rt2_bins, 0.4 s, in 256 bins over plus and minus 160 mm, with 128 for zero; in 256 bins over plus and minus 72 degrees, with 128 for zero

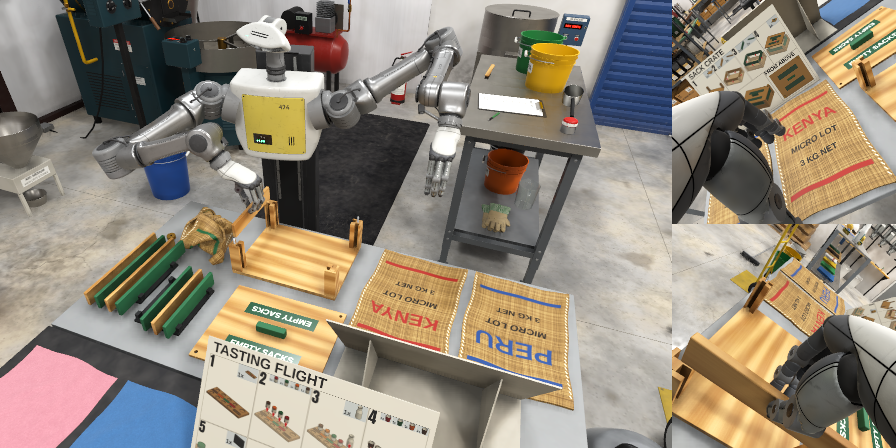R 523 6 166, 1 6 -100, 21 98 6, 5, tips 17 39 134, 25 60 135, 6 60 135, -11 60 131. L 481 526 273, 0 -1 -100, -99 16 0, 104, tips 9 10 133, 25 -112 135, 6 -113 135, -11 -113 131. Base. Camera 1584 356 918, -80 -7 -60, -11 99 2

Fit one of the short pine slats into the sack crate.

0 128 128 119 127 126 128 255 128 128 128 128 128 128 128 128 128 128 128 128 128 128 128 128 128 128 0 128 128 128 128 128 128 128 128 128 128 128 128 128 128 128
